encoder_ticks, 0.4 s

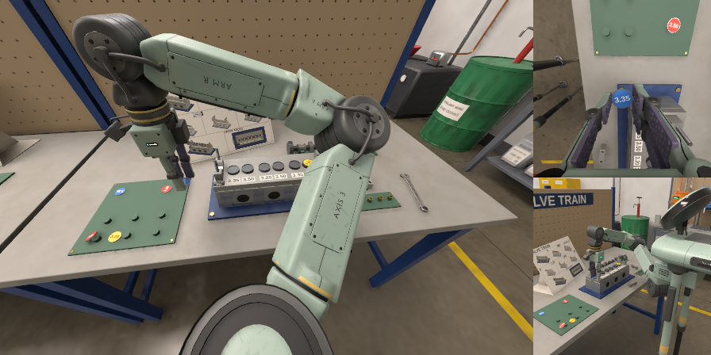R joints 40 111 -59 115 -56 106 -4, 550 151 169, 0 1 -100, 100 0 0, 29. Torso joints 587. Base. Head -7 45. Camera 237 -10 459, 70 -9 -70, -12 -99 0
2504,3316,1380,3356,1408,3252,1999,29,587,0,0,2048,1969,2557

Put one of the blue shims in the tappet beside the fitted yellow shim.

2639,3315,1430,3304,1423,3326,1847,26,589,0,0,2048,1969,2557
